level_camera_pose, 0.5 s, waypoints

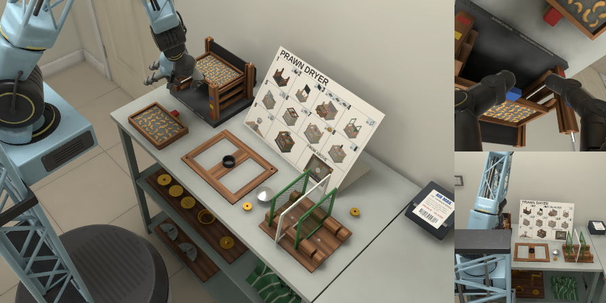R -147 924 1156, 8 93 36, -97 -2 26, 38, tips 0 -32 176, 30 125 157, 0 30 178, -30 125 157. Camera 1066, 0 74 67, 100 0 0
R463731539508593536403498526038t500500500i500500500m500500500r500500500

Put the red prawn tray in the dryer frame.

R461717536508594532429483568038
